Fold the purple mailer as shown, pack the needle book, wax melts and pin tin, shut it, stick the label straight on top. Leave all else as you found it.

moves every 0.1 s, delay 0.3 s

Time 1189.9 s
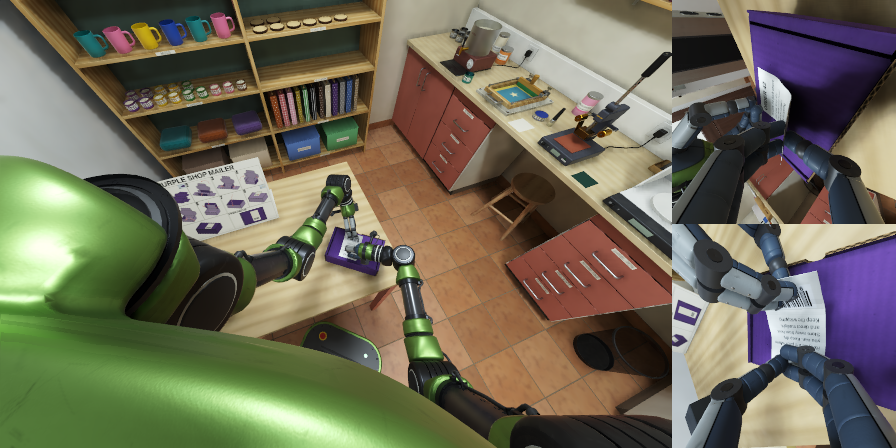C560 R514714339452581533583555486000t500496644i512505646m488505647e556658233 L518712357522566428522568570000t500507645i512495646m488494646e470647306

R500510500
hold
hold
R499505499
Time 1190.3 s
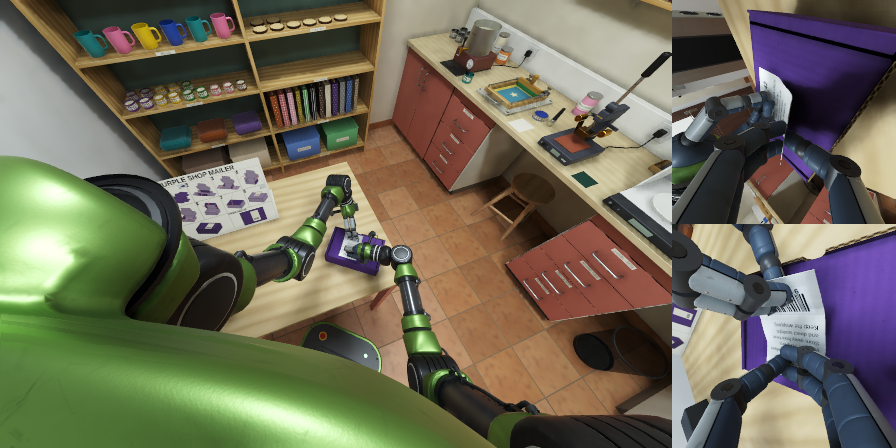C560 R514717341452581534582555486000t500495644i512505646m488502645e556658236 L518712358522566428522568570000t500507645i512495646m488494646e470647306

hold
Rt500502499m500504502
hold
Rt500502499m500505502
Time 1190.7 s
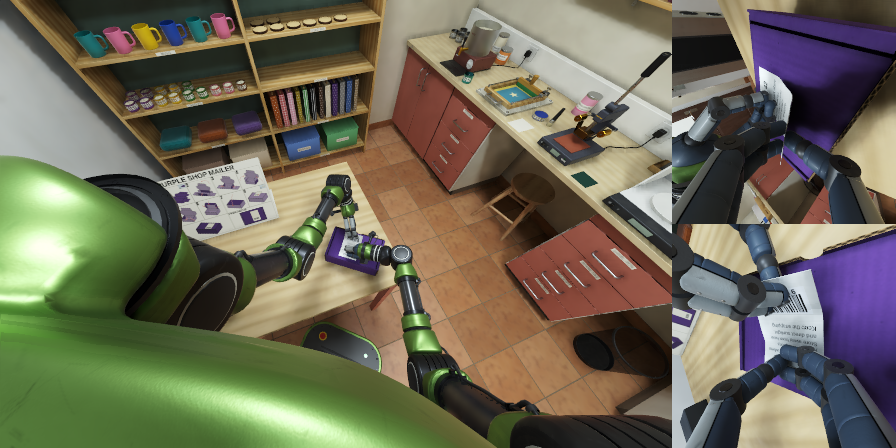C560 R514718341452581533582555486000t500495645i512504646m488500644e555658237 L518712358522566428522568570000t500507645i512495646m488494646e470647307

Rt500502499
Rt500501499
Ri500499500 Lt500492497i500507497m500507498
R499504499 Lt500497499i500503499m500502499
Rm500506503 Lt500501500i500499500m500499500
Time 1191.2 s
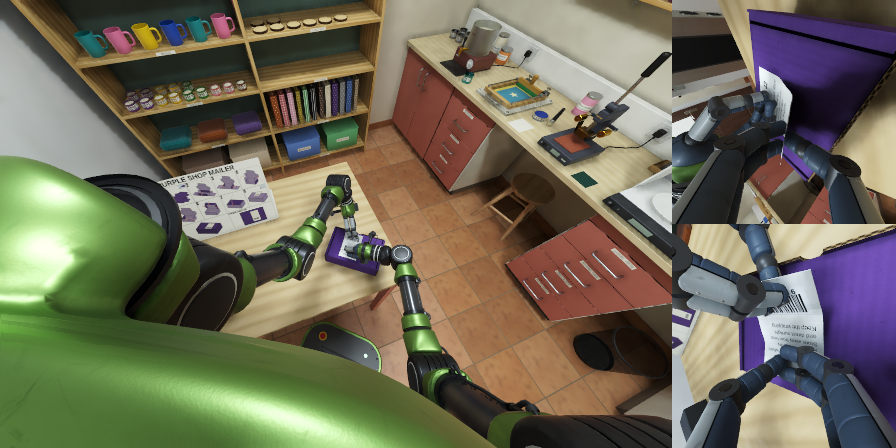C560 R514718341452581533582555486000t500494644i512504646m488500644e555658237 L518712358522566428523568570000t500507645i512495646m488494646e470647307

Lt500502500i500498500m500498500
Rt500501500 Lt500503500i500496500m500497500
Lt500505500i500495500m500496500
Lt500512500i500488500m500489500
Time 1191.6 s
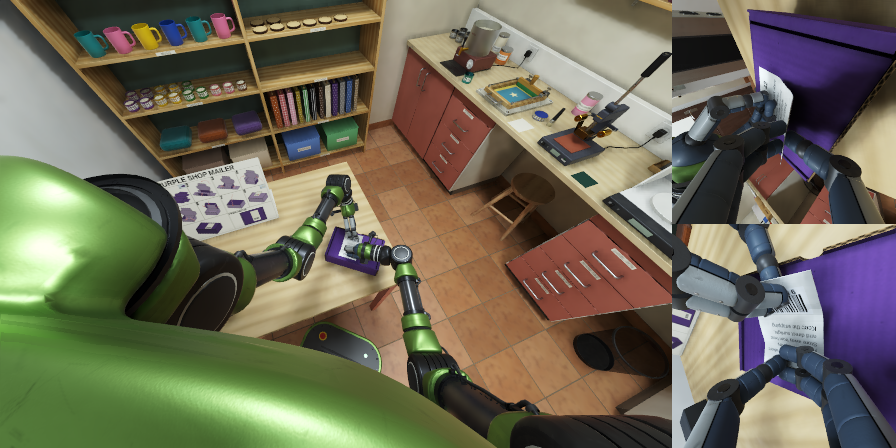C560 R514718341452581533582555486000t500494644i512504646m488500643e556658237 L518712358522566428522568570000t500508645i512494646m488493647e470647307

Rm500507503 Lt500514500
Lt500513500
Rt500500499 Lt500509500
hold
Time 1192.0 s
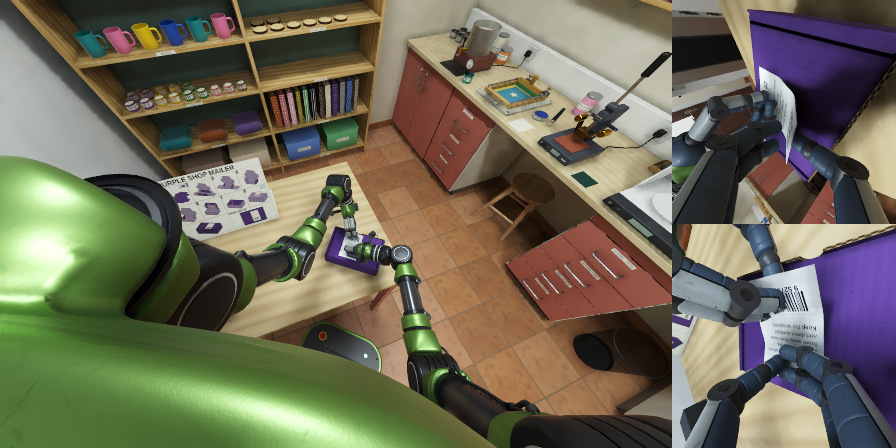C560 R514718341452581533582555486000t500493644i512504646m488500643e556658237 L518712358522566428522568570012t500516645i512487646m488486647e470647307

hold
Lt500500501
Rm500508503 Lt500499501
Lt500497501
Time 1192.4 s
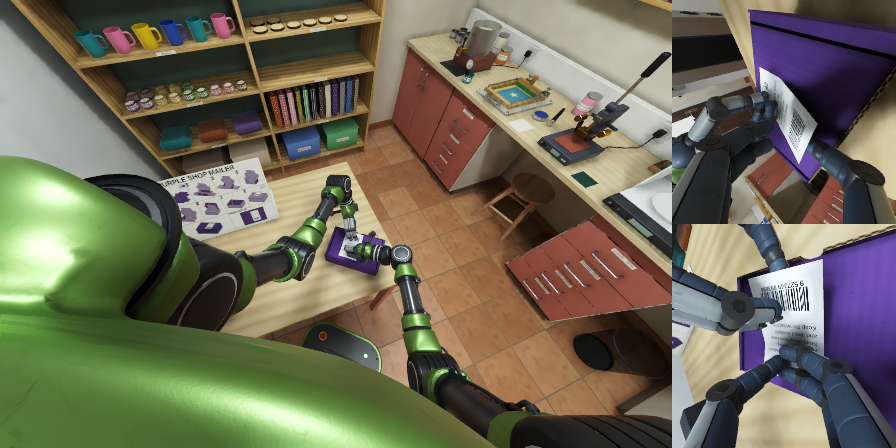C560 R514718342452581533583555486000t500493644i512504646m488500643e556658238 L518712358522566428522568570028t500526645i512482646m488481647e470647307

Lt500497500
Lt500497500
Lt500497500
hold
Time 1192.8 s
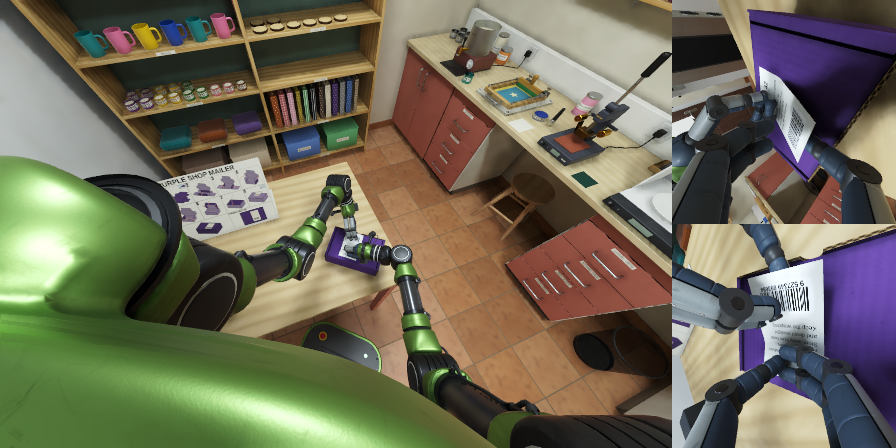C560 R514718341452581533583555486000t500493643i512504646m488500643e556658237 L518712358522566428522568570026t500525646i512481646m488481647e470647307

L501500502t500498500
Rt500499500 L503499509
L505498516t500499500
Rm500508503 L507496522
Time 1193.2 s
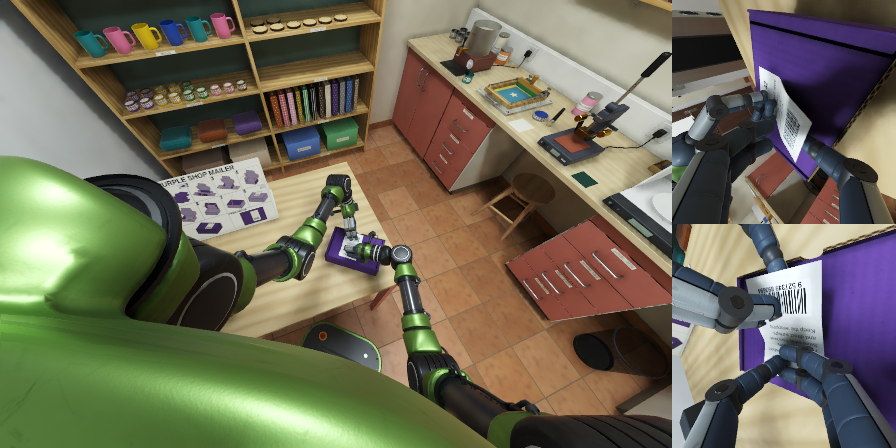C560 R514718341452581533583555486000t500493643i512504646m488500643e556658237 L518712358522566428522568570023t500521646i512481646m488481647e470647307

L507492523
L507485521
R499502497 L504480517t500501499
R499496497 L498480511
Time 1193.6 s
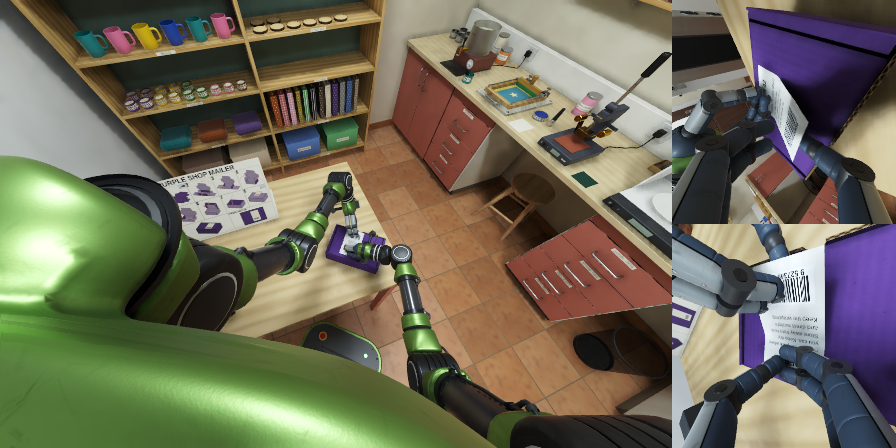C560 R514718342452581534583554486000t500492643i512504646m488500643e556658238 L520712362522566428522569569022t500520646i512481646m488481647e472645311

R500491499 L490480510
R502490504t500501500 L478481511t500501500
R505491512t500504499i500499499m500502501 L465480514
R507494521t500515493i500490495m500490496 L452479518
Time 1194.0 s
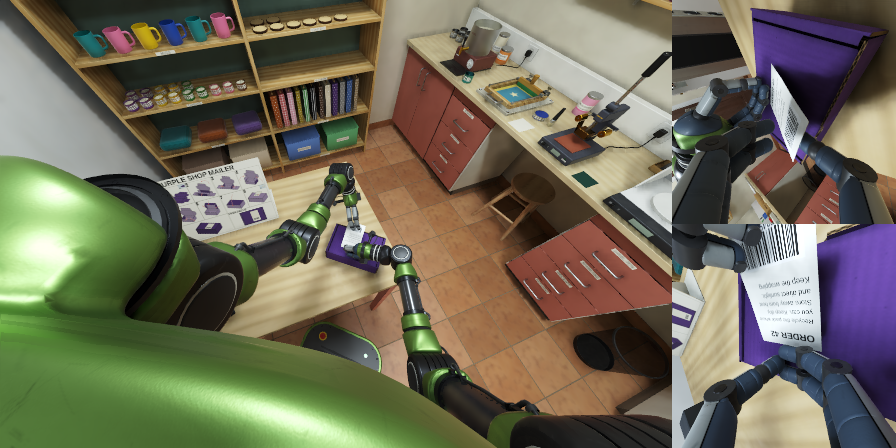C560 R514718341452581533583554485000t500492643i512503646m488502644e555658237 L521707367522566428522568570022t500521645i512481646m488481647e473641316

R508497524t500523486i500483490m500482490 L447478519
R507500521t500522486i500482490m500482490 L450480518
R505505514t500513492i500488493m500489494 L461484513
R502511506t500505497i500494497m500494498 L476490507
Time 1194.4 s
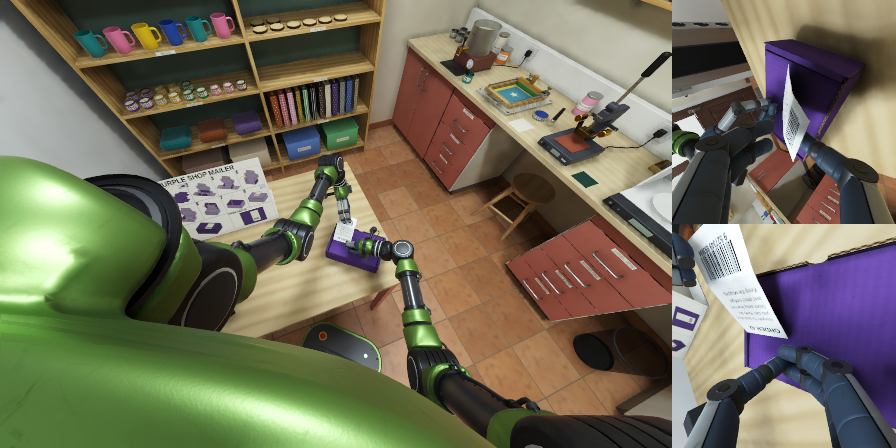C560 R515715346452581534583555486000t500497642i512502645m488504645e556657240 L509700373522566429522568570023t500521645i512481646m488481647e470641317

R501514501t500499501i500499500m500500501 Lt500500501
Rt500494503i500504501m500504502 L496497500
R501506499i500503501
Rt500496502i500503501m500506503
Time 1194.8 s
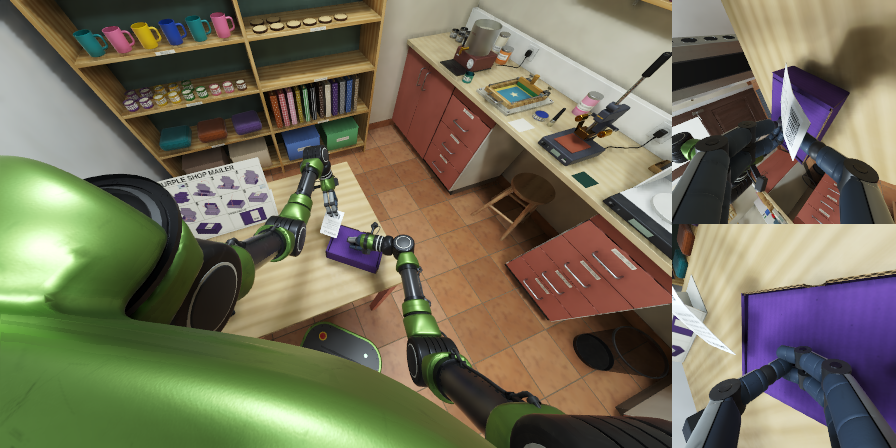C560 R517717350452581533583555486000t500499640i512501644m488503644e556656246 L498696377522566428522568570023t500521645i512481646m488481647e465640319

R500502499
R500496499
R500491501m500508503
R502489505t500498500i500499500 Lt500500499
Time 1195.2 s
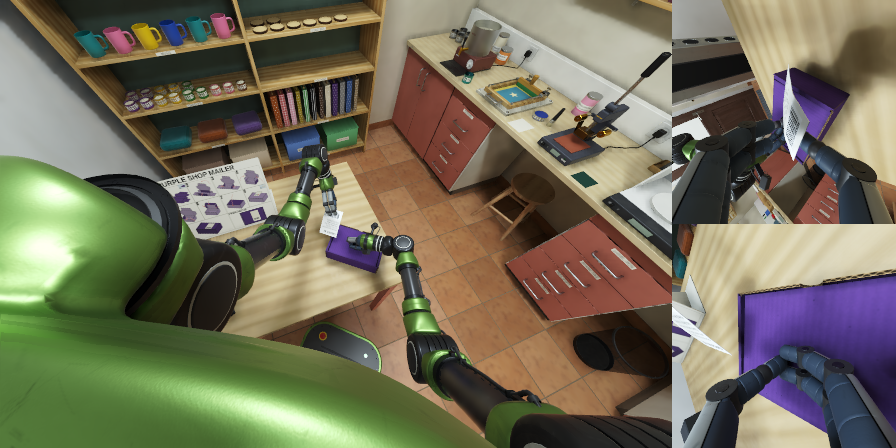C560 R517718351452581534582555486000t500494643i512504646m488500643e556655248 L497695377522566428522568570023t500521646i512481646m488481647e464640320

R504490510m500504501
R507493519t500508496i500493497m500495497
R508496523t500518491i500486493m500485493
R507500520t500493502i500501501m500503501
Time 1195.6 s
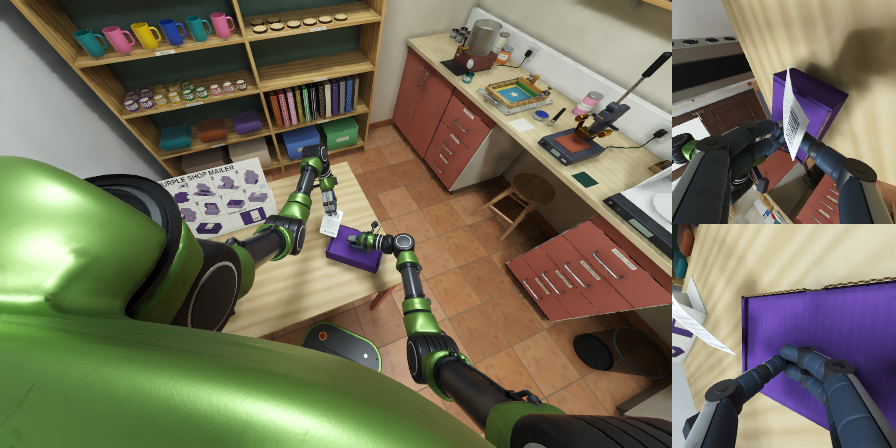C560 R517716352452581533583555485000t500493643i512504646m488507646e556655247 L497696377522566428522568570023t500521645i512481646m488481647e464640320

R505505514t500493504m500502503
R503511507
R501513502t500497502
R501510499t500501500m500499500 Lt500499500
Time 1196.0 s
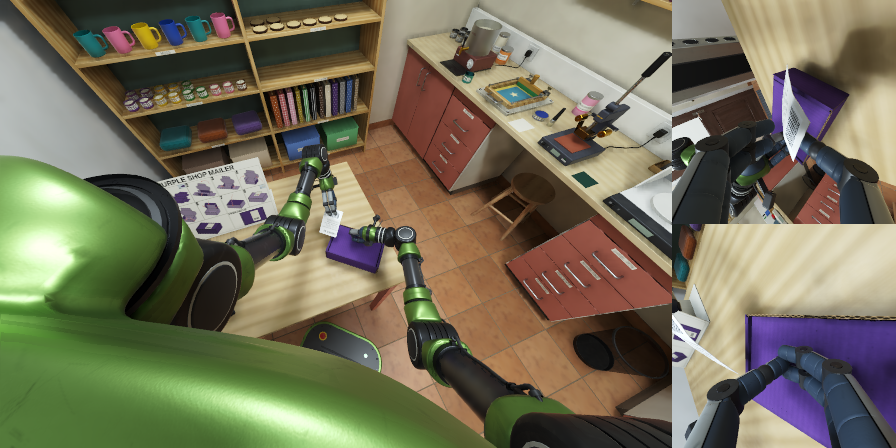C560 R519716358452581533583555486000t500494642i512503646m488505645e557653254 L497696377522566428522568570023t500521645i512481646m488481647e464640320

R500507498t500502500
Rt500503500
Rm500504502 Lt500500501
Rt500502499i500498499m500503502
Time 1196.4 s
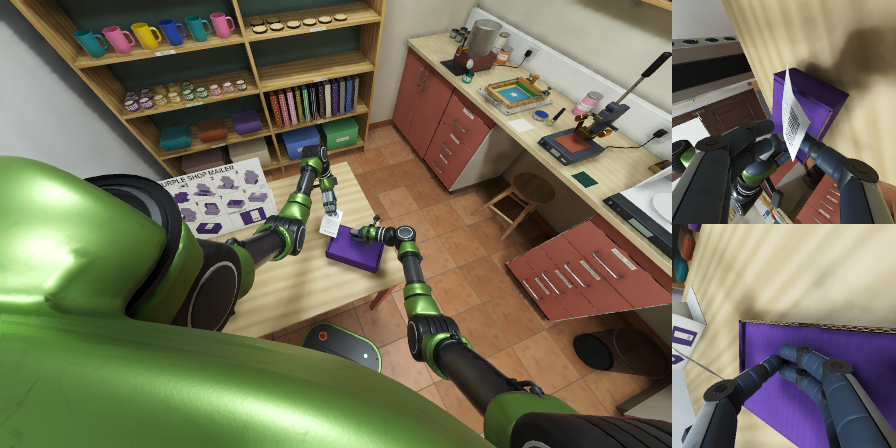C560 R520718360452581534582555486000t500490645i512504647m488500644e557652258 L497696377522566428522568570022t500521645i512481646m488481647e464640320

hold
Rm500503502
Rt500502499
Ri500499500
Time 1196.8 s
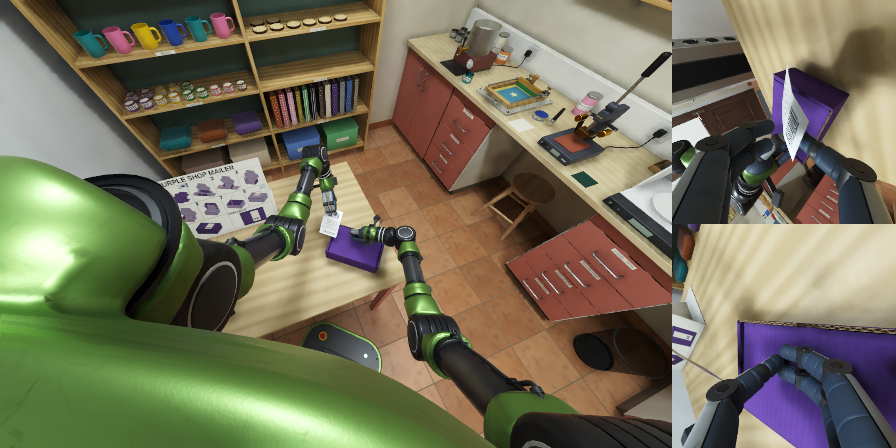C560 R520719360452581534582555486000t500491645i512504646m488500644e557652258 L497696377522566428522568570023t500521646i512481646m488481647e464640320

hold
R498499498 Lt500500499
R498490498
R499483497
R499479494m500501501 Lt500501500
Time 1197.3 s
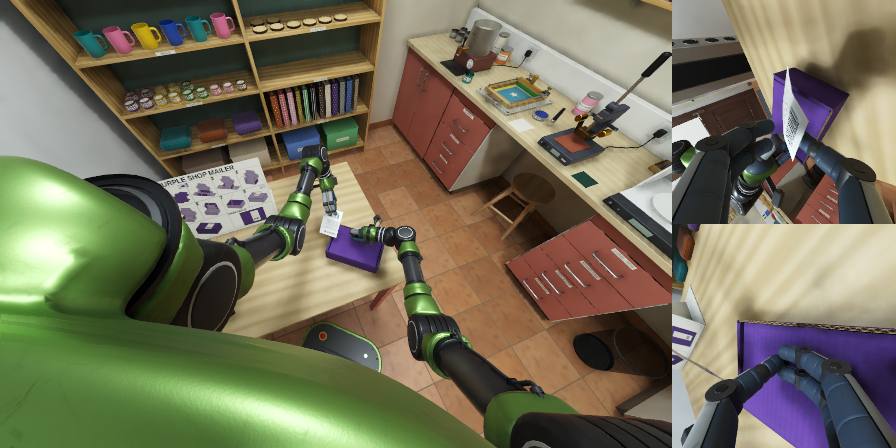C560 R520719360452581534583555486000t500491645i512503646m488499644e557652258 L497696377522566428522568570023t500521646i512481646m488481647e464640320

R500480489t500510496i500493497m500494498 L503499495
R500485479t500519490i500485492m500486493 L509498487
R500490469500501500500t500524485i500481489m500482489 L516498479
R500492456t500517490i500487493m500487493 L521498473
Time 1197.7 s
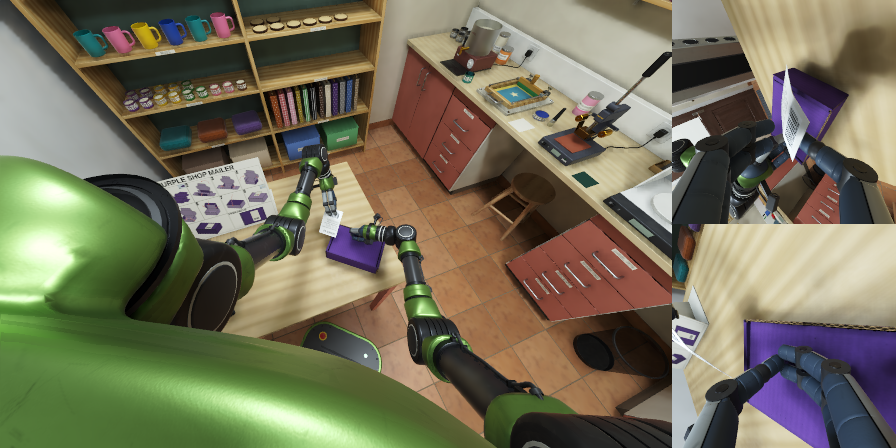C560 R520715359452581533583554485000t500492645i512503646m488502646e557653255 L497696377522566428522568570023t500521645i512481646m488481647e464640319

R500492447500502501500t500510495i500492496m500492496 L524498472
R499492441500502501500t500502499i500498499m500498499 L526500471
R499492442t500497501i500503501m500503501 L527502472
R499493448500502500500t500497501 L528503474
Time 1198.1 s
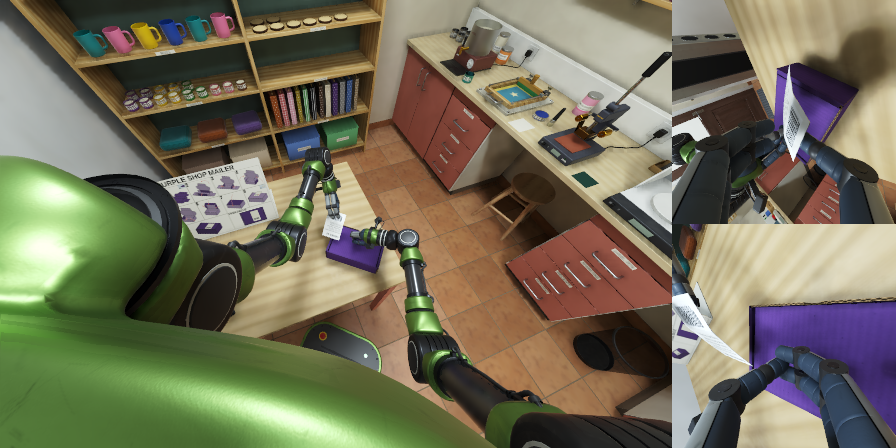C560 R520711349453581534583554485000t500497642i512500645m488500644e557657240 L502695371522566428522568570023t500521645i512481646m488481647e466644313

R500494460 L528504475
R500496475 L527505477
L524504480
L516502487
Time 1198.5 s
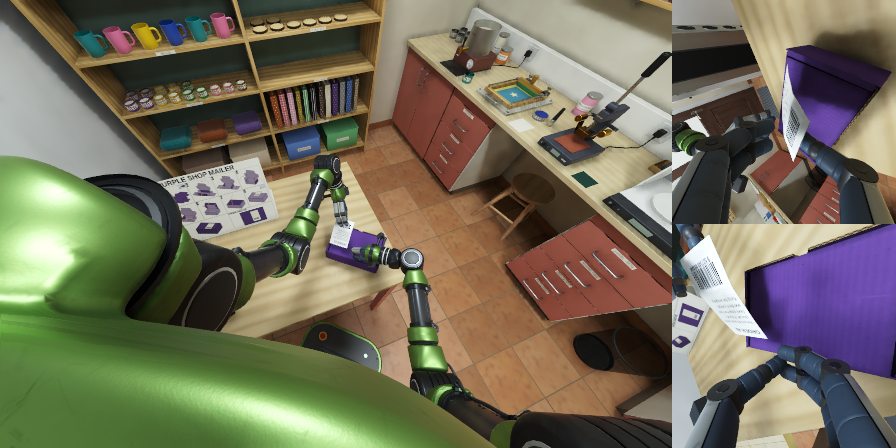C560 R520708332453581535582555483000t500494644i512502646m488502645e556659222 L511696363522566428522568570023t500521645i512481646m488481647e468647308

hold
Lt500499500
hold
Ri500499500
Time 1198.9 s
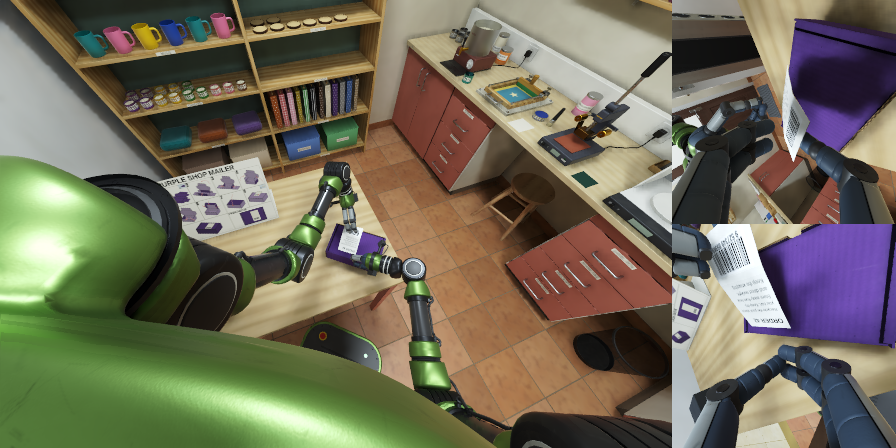C560 R520708328454581535582555482000t500494644i512502646m488502645e555659219 L517697358522566428522568570023t500521645i512481646m488481647e469648305

Lt500500501
hold
Rt500500501
Rt500501500m500500501
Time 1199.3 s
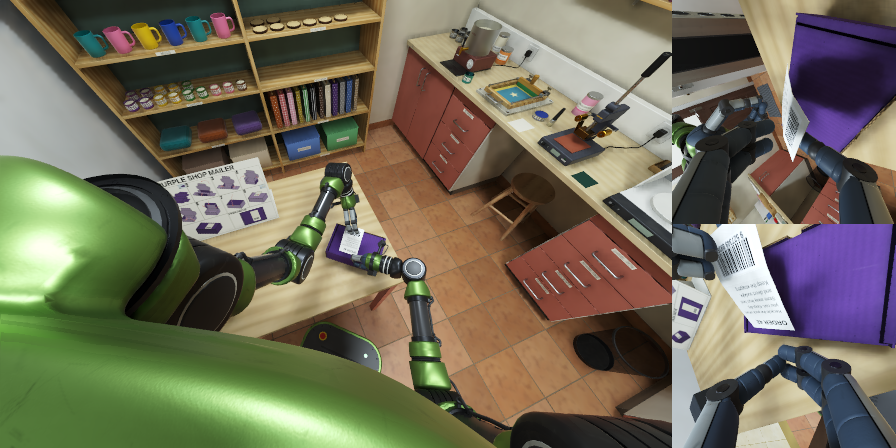C560 R520708327453581535582555482000t500494644i512502646m488502645e555659219 L518697357522566428522568570022t500521645i512481646m488481647e469648304

hold
Rm500499500 L500504500t500500499
L501511501
L502517502501499500500
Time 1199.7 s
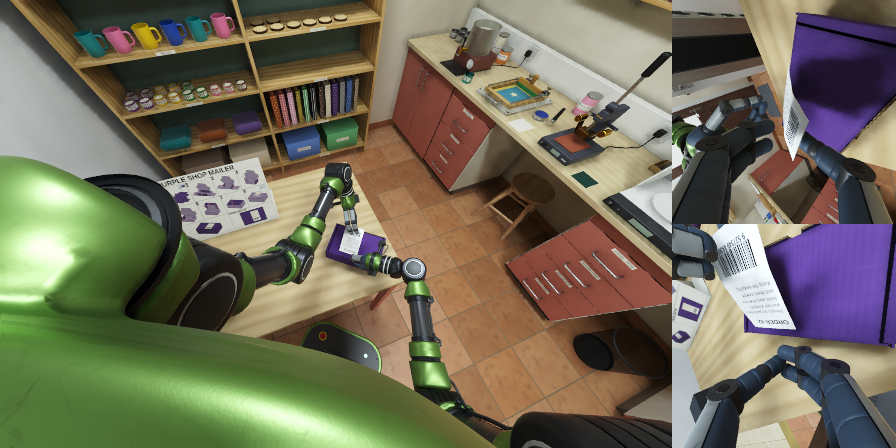C560 R520708327453581535582555482000t500494644i512502646m488503646e555659219 L518697357522566428522568570023t500521646i512481646m488481647e469648304

L502519503502499499500
R499501503 L502519504504499499500
R497502510 L502517506507499498500
R495504516 L502516506508499497500
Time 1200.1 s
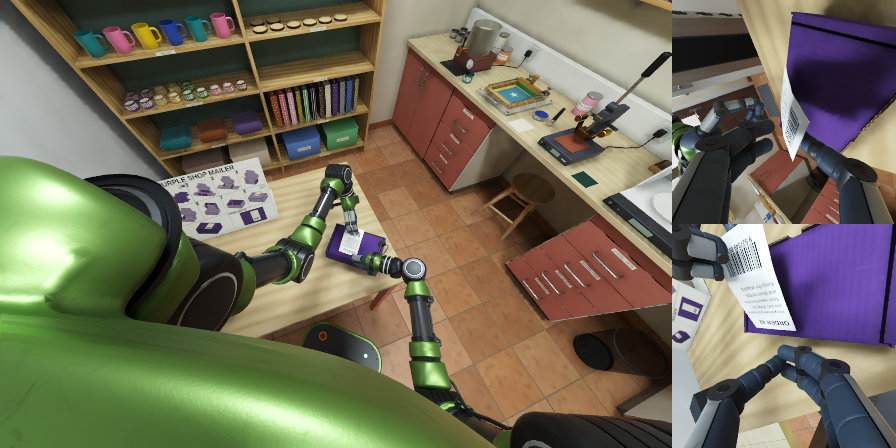C560 R520708328453581535582555482000t500494644i512502646m488502646e555659219 L518700358522566428522568570023t500521645i512481646m488481647e470648305

R494505520 L502516505509500497500
R494505521 L501516503509500497500
R494505521 L501516502509500497500
R496504516 L500512500
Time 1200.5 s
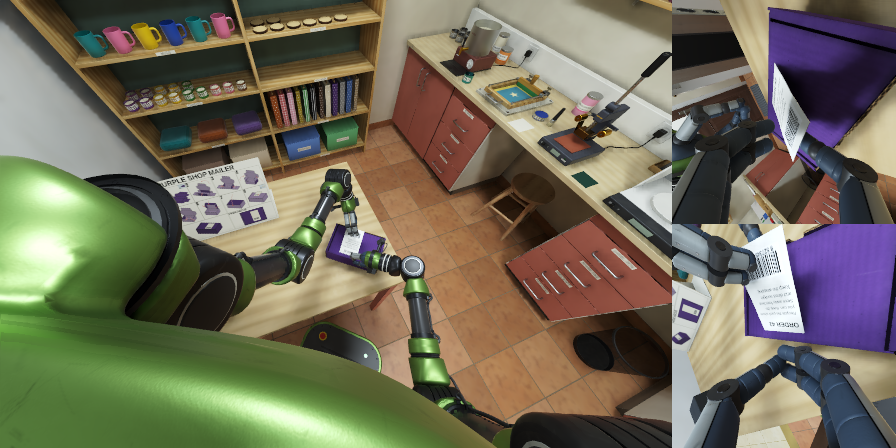C560 R519708330453581535582555482000t500494644i512502646m488502646e556659222 L519706360524570432523564574023t500521645i512481646m488481647e469648304

R497502509 L500507499504500498500
hold
hold
Lt500501500
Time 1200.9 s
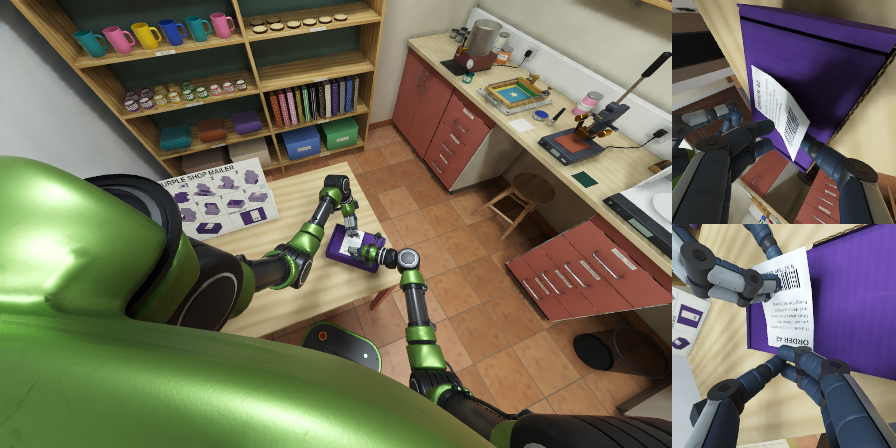C560 R517710337453581535582555482000t500494644i512502646m488502646e556658229 L519712361526574439525556579023t500521645i512481646m488481647e468650301

hold
hold
R498502505
R494506512
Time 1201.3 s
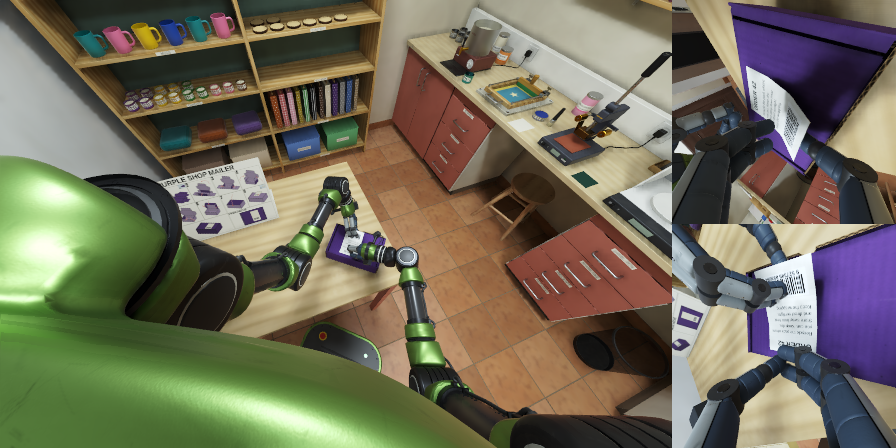C560 R517711338453581535582555482000t500494644i512502646m488502646e556658230 L520712361527575440525555580023t500521645i512481646m488481647e468650300

R492509516
R493511515 Lt500499500
R495513510 Lt500499501
R497515505
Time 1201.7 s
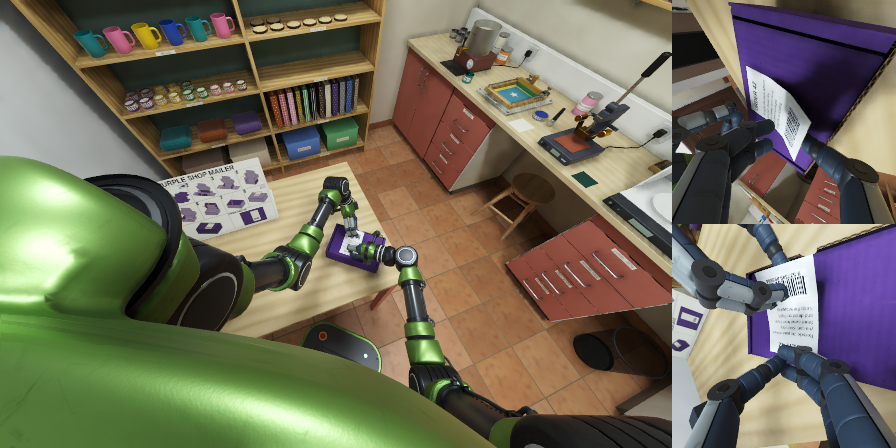C560 R516712340453581535582555482000t500494644i512502646m488502646e556658234 L520712361527575440525554580024t500522645i512481646m488481647e468650301

R499517502
R500518500
R500515499
Lt500500499
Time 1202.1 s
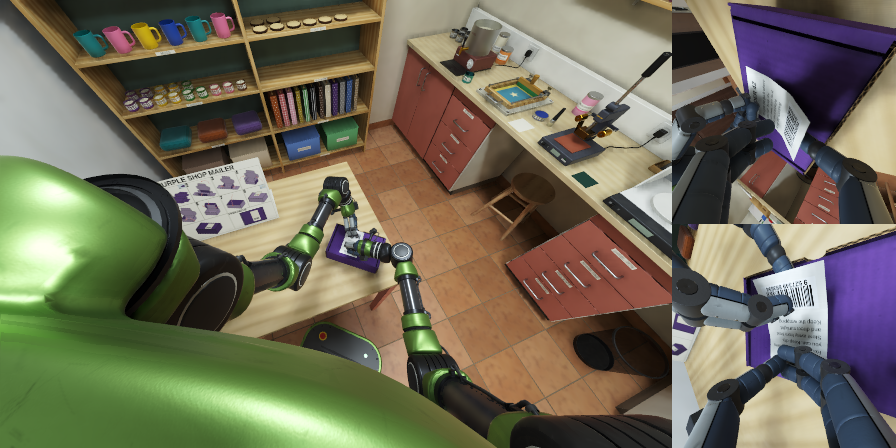C560 R514716344453581535582555482000t500494644i512502646m488502646e555658238 L520712361527575440525555580023t500521646i512481646m488481647e468650300

Rt500501500
hold
Rt500502499m500506503
R498508498t500502499m500507503
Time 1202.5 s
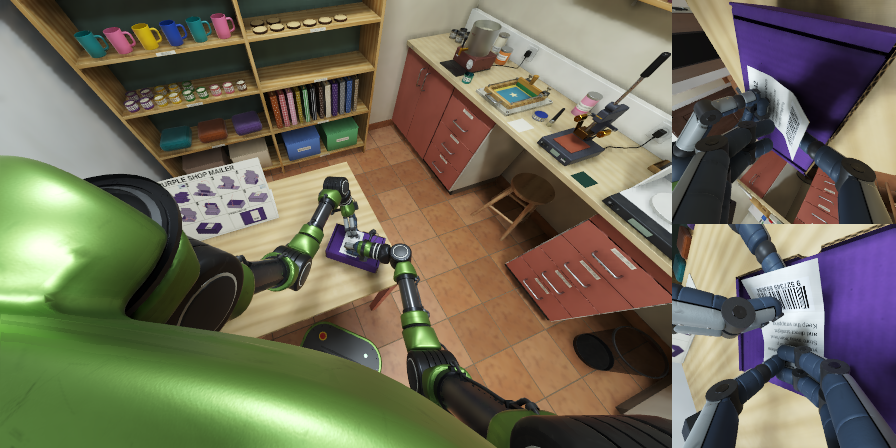C560 R514719345453581535582555483000t500492645i512502646m488496643e555657240 L519712361527575440525554580022t500521646i512481646m488481647e468650301

Rt500502499
Rt500502499
Rm500508503
Rt500501499
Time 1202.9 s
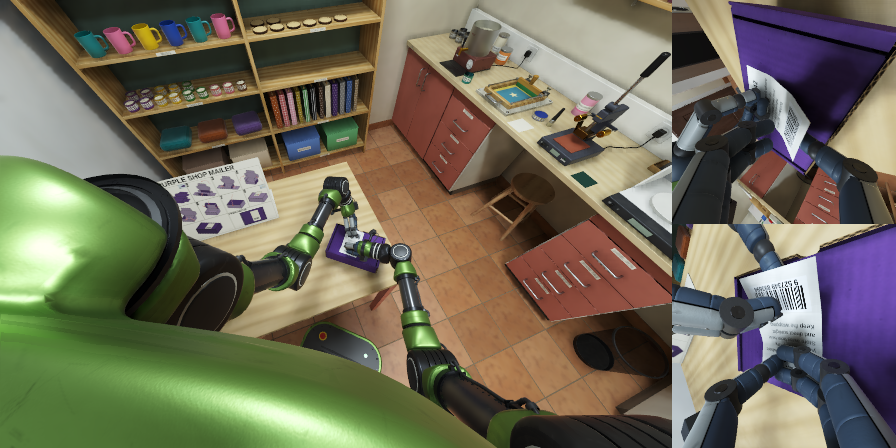C560 R515719345453581535582555482000t500491645i512501646m488495643e555657240 L519712361527575440525555580022t500521645i512481646m488481647e468650301

Lt500501500
hold
Rm500509504
hold
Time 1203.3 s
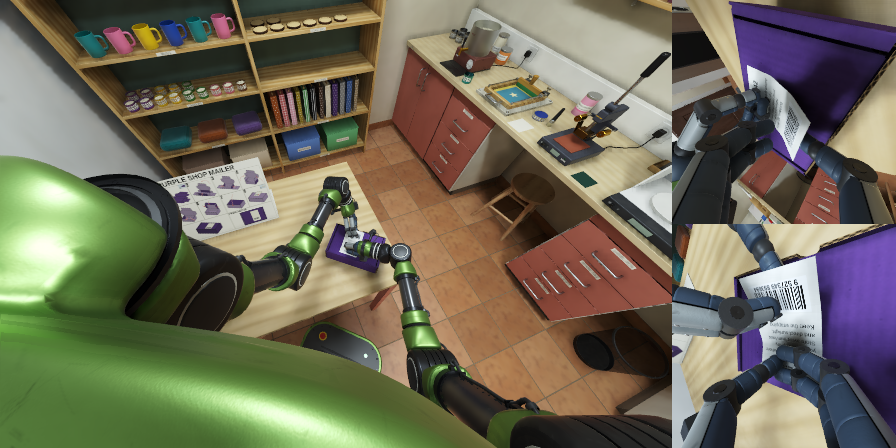C560 R515719345454581535582554482000t500490644i512501645m488495642e555657240 L520712361527575440525554580023t500521645i512481646m488481647e468650301

Rt500501500
L500500500502500500500
Rm500510504 L500501500504500499500
L500502500505500498500
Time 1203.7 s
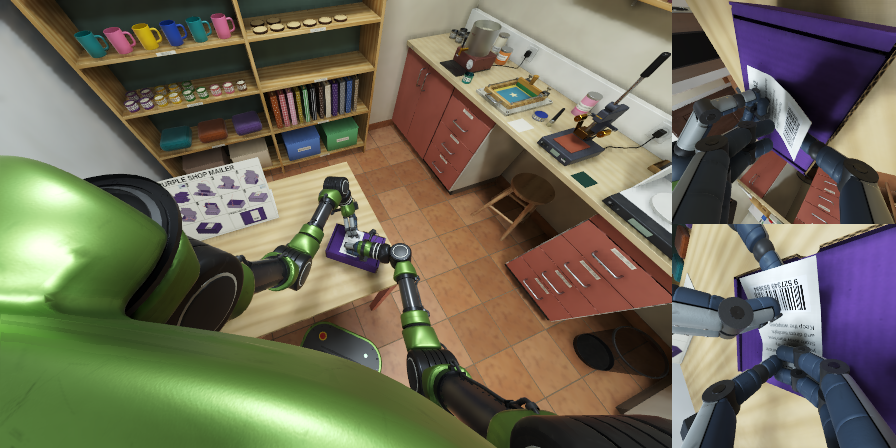C560 R515719345454581535582554482000t500490644i512501645m488495642e555657240 L520712361527575440525554580023t500522645i512481646m488481647e468650301

Rt500500499 L499502500506500497500
L499502500507500497500t500500501
L499502500507500498500
L500502500507500498500
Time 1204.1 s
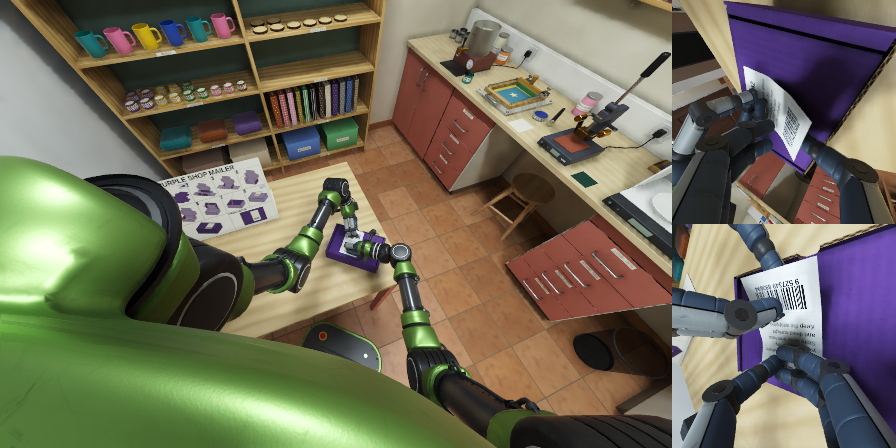C560 R515719345454581535582554482000t500490644i512501645m488496642e555657240 L520713361528577443526551582023t500522645i512481646m488481647e467651300

Rm500511504 L500502500507499498500t500499500
L500502500507499497500
L500502500507499497500
L500501501507499497500
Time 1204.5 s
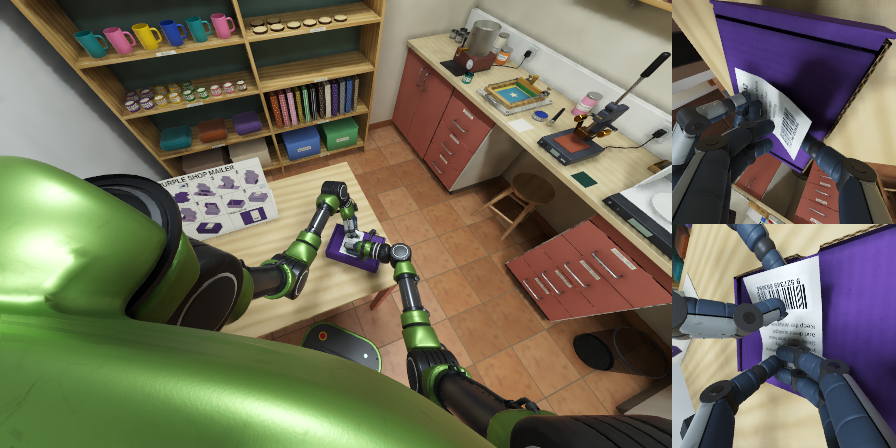C560 R515719345454581535582554482000t500489644i512501645m488495642e555657240 L520714362530581449527544586023t500522646i512481646m488481647e466653296

Rt500500501 L500501500507499498500t500500499
Rm500511504 L501501501506498498500
L501501503505497498500
L502500504504496498500
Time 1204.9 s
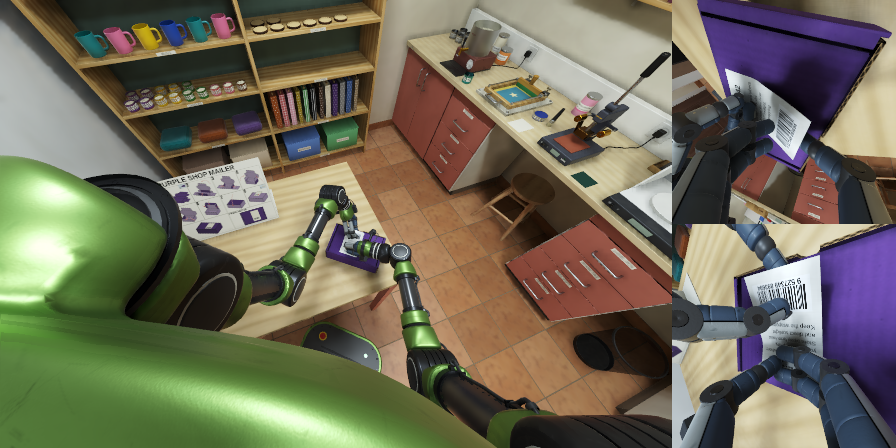C560 R515719345454581535582554482000t500489644i512501645m488496642e555657240 L520714362533584457527535589022t500520646i512481646m488481647e464655291

Rt500500499 L502500505503496499500
L502500506502496499500
Rm500512505 L502499506501496500500
L503499507t500499500
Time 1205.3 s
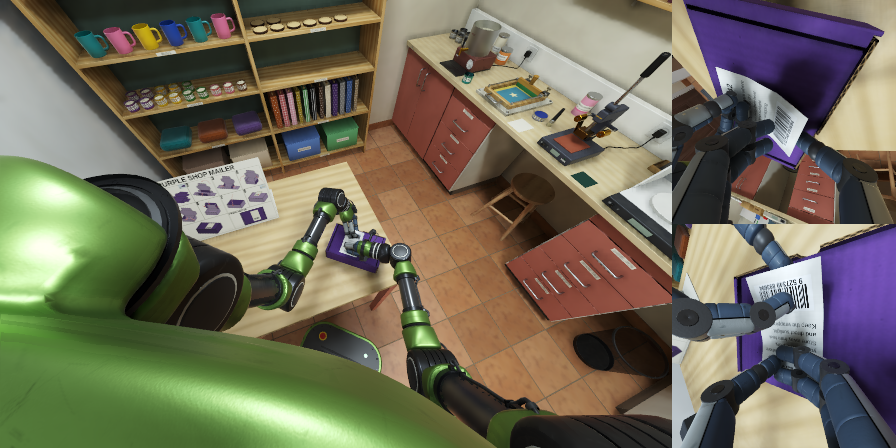C560 R515719345454581535582554482000t500488644i512500645m488495641e555657240 L521715363536585462525530592022t500521645i512481646m488481647e463655289

L503498506500497500500
L502498506500497500500
L501499504
hold
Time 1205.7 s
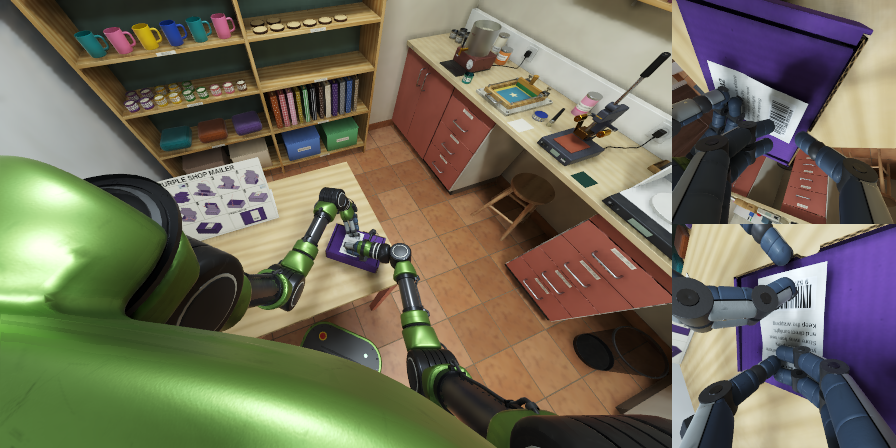C560 R515719345454581535582554482000t500488644i512500645m488495641e555657240 L522714365538585464521529593022t500520645i512481646m488481647e463655290

L500500501
hold
hold
hold
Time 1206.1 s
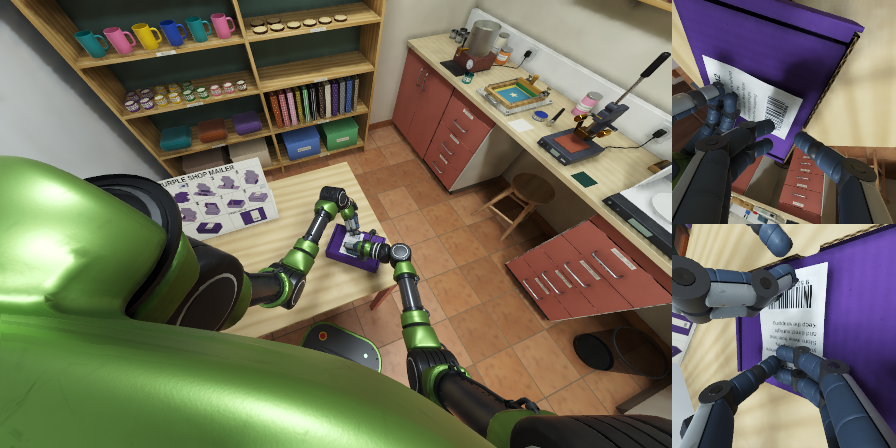C560 R515719345454581535582554482000t500488644i512500645m488495641e555657240 L522714367538585465519529594021t500520645i512481646m488481647e464655290

Rt500499500
hold
L499500500
Rm500513505
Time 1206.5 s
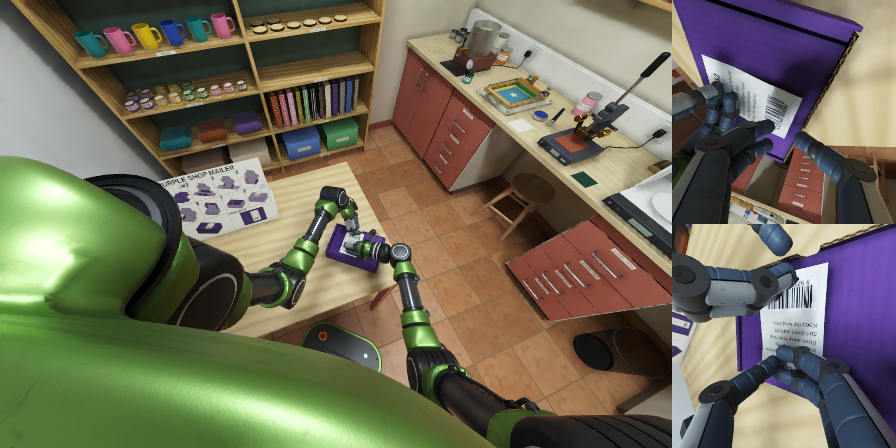C560 R515719345454581535582554482000t500488644i512500645m488495641e555657240 L522714367538585465519529594021t500520645i512481646m488481647e464655290

hold
hold
L498490504498498500500
R498506498t500501500 L494480509495495501500
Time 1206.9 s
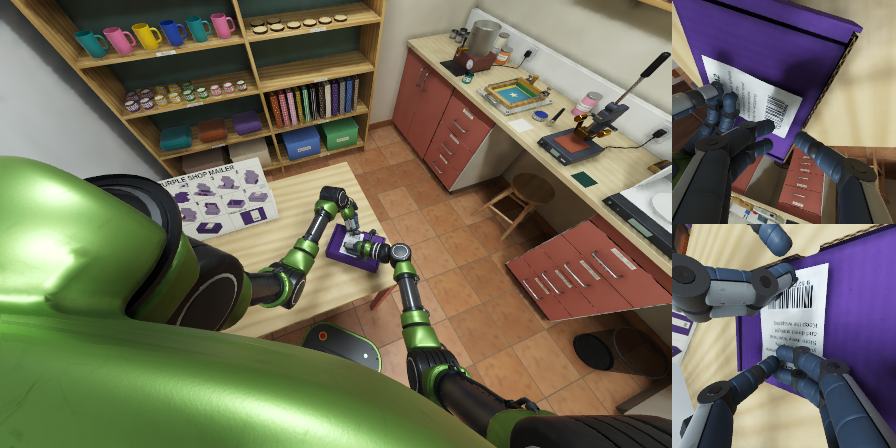C560 R515719345454581535582554482000t500487643i512500645m488495641e555657240 L522714367538585465519529594021t500520645i512481646m488481647e464655290

R498496498 L485472514493492501500
R498487498 L475470516491489501500
R499482499 L462472516490487501500
R501481502t500505498i500497498m500503501 L452474515490485501500
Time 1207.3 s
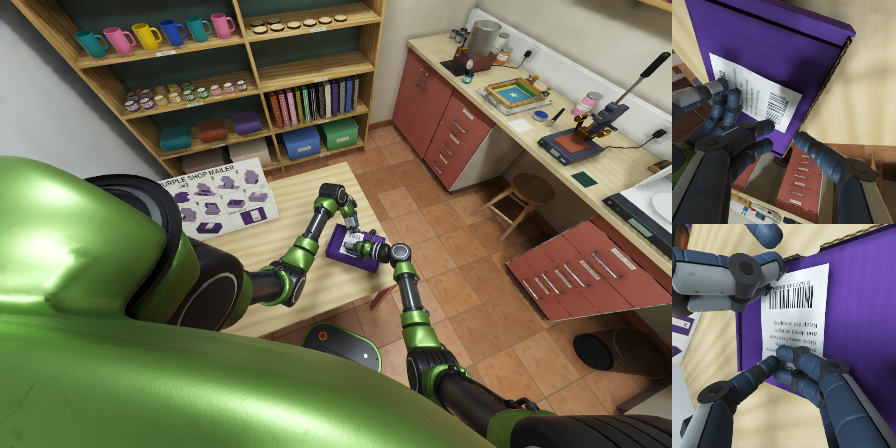C560 R514719345454582535582554482000t500488643i512501645m488496641e555657240 L520710369540584463515533593021t500520645i512481646m488481647e464654292

R505486510t500516493i500489494m500489495 L446477514490484501500
R508492519t500525486i500482490m500479490 L446478514490484501500
R509497523t500520489i500484491m500483492 L452482513491486501500
R508501522t500511494i500490494m500491496 L461486510493489500500
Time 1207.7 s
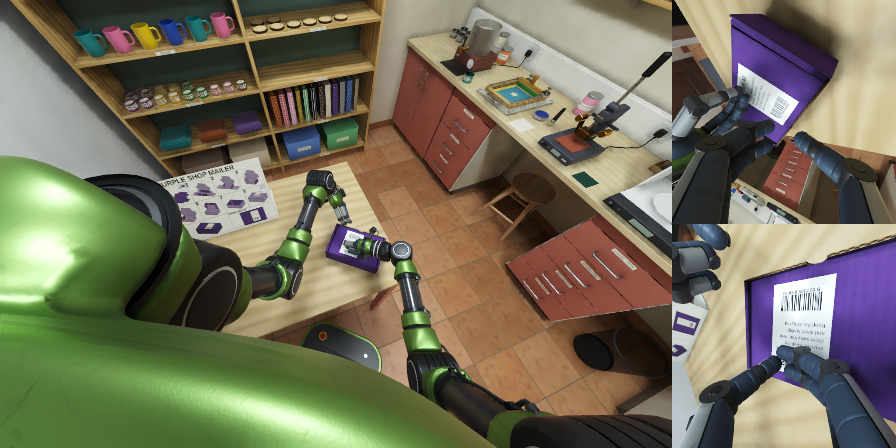C560 R515714345454581535582554482000t500492642i512500645m488504644e556657238 L507701374545580461500543590021t500520645i512481646m488481647e461653295

R506507515t500504499i500496498m500496499 L475491506
R503513507t500498501i500501500m500501501 L487495502498497500500
R502519502t500494503i500504502m500505502
R501522499
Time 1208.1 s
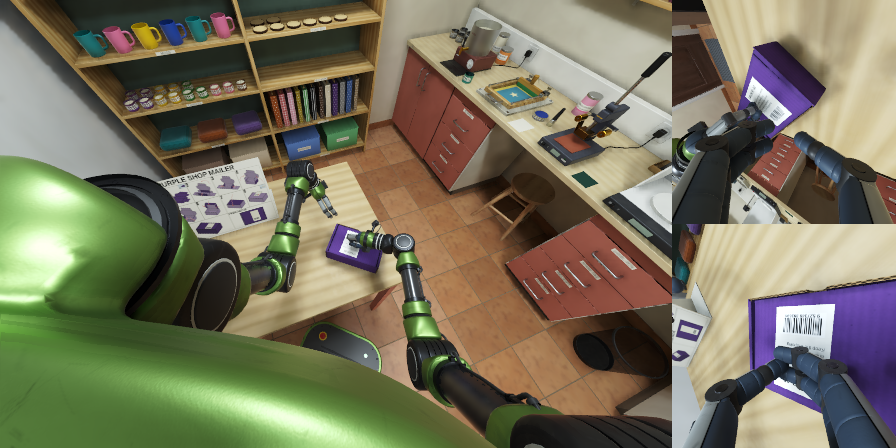C560 R517713352453581535582555482000t500496640i512498644m488500643e556656244 L494696377550577461489550586021t500520645i512481646m488481647e458652298

R501517499i500503501
hold
hold
Ri500499500
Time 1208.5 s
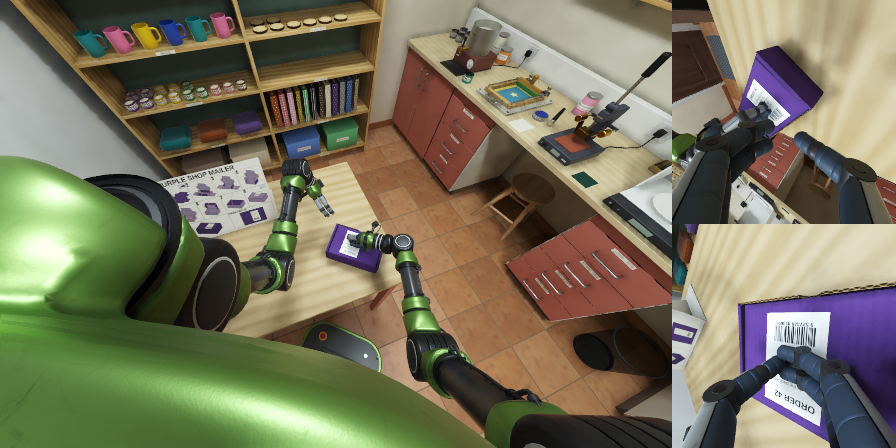C560 R518718354453581535582555483000t500491643i512502646m488500643e556655248 L492696378551577461487551585021t500520645i512481646m488481647e457652299

hold
R498506498
R498496498
R498486498m500509504
R499481500
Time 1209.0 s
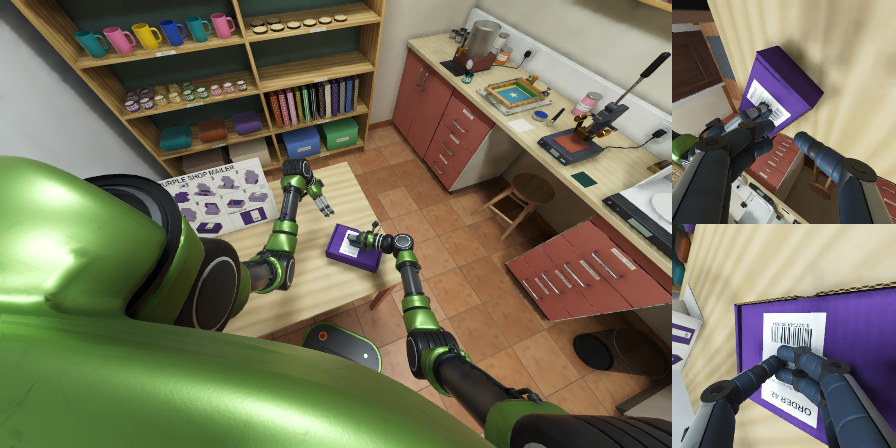C560 R518719354454582535582554482000t500489644i512501646m488497642e556655250 L492696378550577461487551585021t500520645i512481646m488481647e457652300

R501480503t500504498i500497498m500502501
R505486511t500515492i500489494m500489495
R508492519t500524485i500482489m500481489
R509497523t500520488i500484491m500484491
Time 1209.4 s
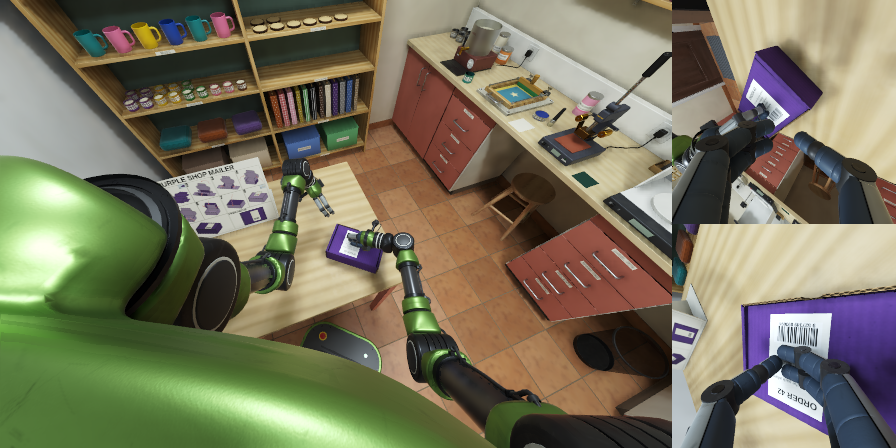C560 R518715353454581535582554482000t500490644i512502646m488504645e556655247 L492696378551577461488551585021t500520645i512481646m488481647e457652298

R508501521t500511494i500490494m500491495
R506507514t500503499i500496498m500497499
R503514507t500489505i500507503m500507504
R501520502m500507504
